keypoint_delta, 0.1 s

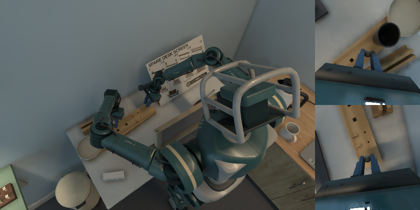R -64 1121 677, -36 91 -21, -52 0 86, 18. L -244 1120 537, -7 94 -33, -98 0 20, 18. Base. Camera 1220, 0 86 51, 100 0 0

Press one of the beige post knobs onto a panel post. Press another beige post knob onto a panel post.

R532458500502500503516500469 L525455509525500492490500503 B500500500
